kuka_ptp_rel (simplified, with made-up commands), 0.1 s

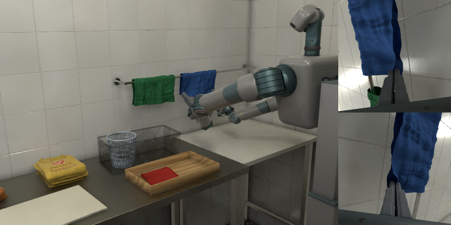R joints 62 17 -90 50 -77 -67 57, 919 -164 302, 82 5 57, -57 -4 82, 2. L joints 70 7 -113 50 -50 -82 48, 905 89 311, 82 6 57, 57 4 -82, 3. Torso joints 885. Base. Camera -841 1286 710, 83 -51 -24, -53 -85 -2

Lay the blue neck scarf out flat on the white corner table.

R: PTP_REL {A1 -0.15, A2 1.78, A3 0.53, A4 4.14, A5 1.28, A6 0.37, A7 -2.89}
R: GRIP(0.0)
L: PTP_REL {A1 0.58, A2 1.26, A3 0.10, A4 3.68, A5 0.54, A6 -0.88, A7 -2.03}
L: GRIP(5.6)
